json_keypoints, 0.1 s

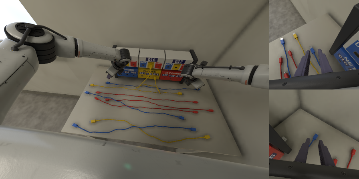R 603 -364 73, 33 -59 -74, -87 -49 1, 30. L 582 257 101, 22 54 -82, 93 -38 0, 27. Base. Camera 142 10 577, 58 8 -81, 14 -99 0
{"right": {"points": [563.9, -293.1, 161.8, 624.7, -352.3, 73.3, 581.3, -376.5, 73.6]}, "left": {"points": [555.4, 192.6, 199.0, 603.5, 248.1, 101.3, 560.2, 265.7, 101.2]}, "base": [0.0, 0.0, 0.000]}

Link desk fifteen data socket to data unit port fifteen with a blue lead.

{"right": {"points": [571.3, -303.0, 150.5, 627.7, -365.5, 61.5, 582.7, -386.6, 61.6]}, "left": {"points": [564.4, 212.6, 172.9, 604.2, 272.8, 74.3, 559.0, 284.7, 74.3]}}
